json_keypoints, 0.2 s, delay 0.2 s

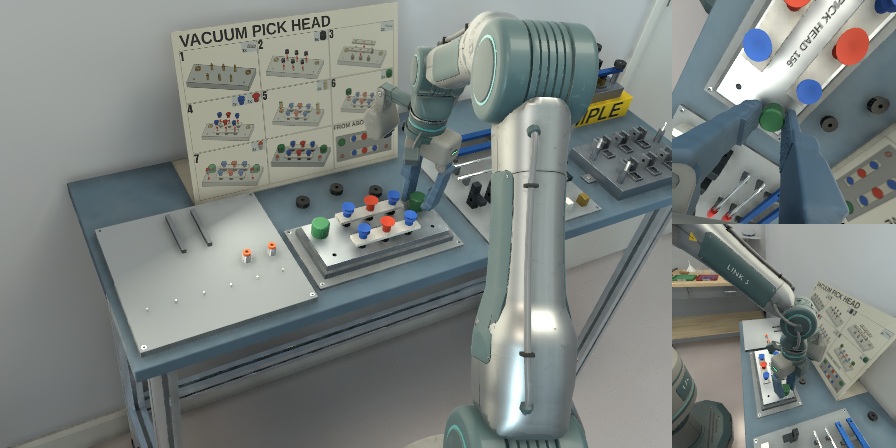R 558 -271 36, -1 -1 -100, 94 34 -1, 29. Camera -151 403 824, 60 -44 -67, -51 -86 11
{"arm": {"points": [559.2, -270.0, 156.4, 535.3, -279.2, 36.7, 581.0, -262.5, 36.2]}}

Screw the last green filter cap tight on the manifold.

{"arm": {"points": [563.2, -273.9, 156.4, 542.8, -274.4, 36.6, 581.1, -276.3, 36.2]}}
